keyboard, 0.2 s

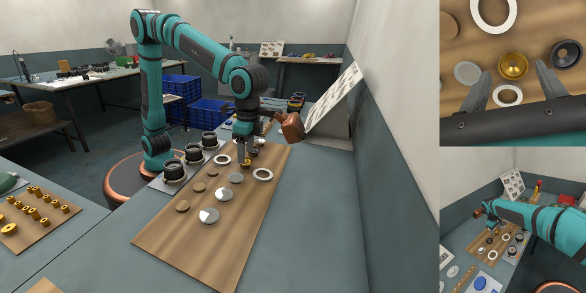R 76 340 554, 0 100 0, 46 0 89, 64. Camera 391, -1 49 87, 100 2 0

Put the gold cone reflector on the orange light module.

> f5
